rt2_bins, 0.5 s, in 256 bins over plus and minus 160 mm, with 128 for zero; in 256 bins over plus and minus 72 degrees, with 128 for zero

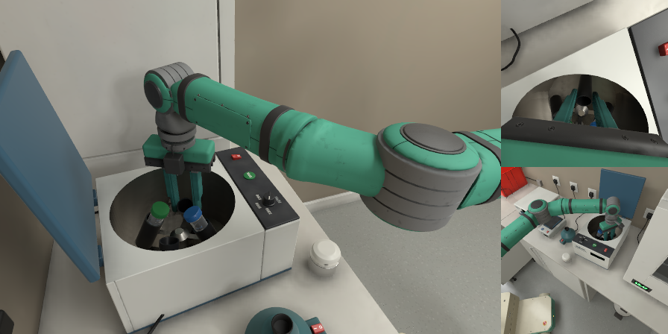R 754 246 99, 0 0 -100, -96 -28 0, 38. Camera 436 643 576, 31 -74 -59, -91 -41 3

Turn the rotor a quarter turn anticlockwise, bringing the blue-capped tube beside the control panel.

0 146 138 128 128 128 176 183
